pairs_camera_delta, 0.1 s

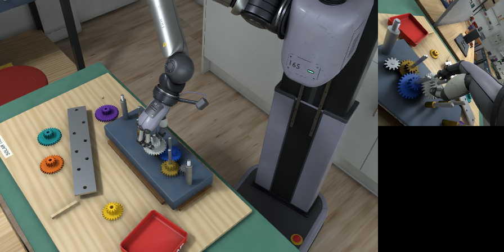R -87 39 998, -1 67 74, -74 49 -46, 18, tips 12 23 104, 21 53 105, 5 54 105, -8 34 51. Base. Camera 1730, 1 -68 -74

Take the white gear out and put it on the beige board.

position x=+0 y=-29 z=-31 rotation rx=+0.0 ry=+0.2 rz=+0.1 grip=-15 thumb thumb_x=+1 thumb_y=+14 thumb_z=-4 index index_x=-2 index_y=-9 index_z=-3 middle middle_x=+0 middle_y=-6 middle_z=-2 ring ring_x=+0 ring_y=+0 ring_z=-2 | base forward=+0 left=+0 turn_left=+0.0
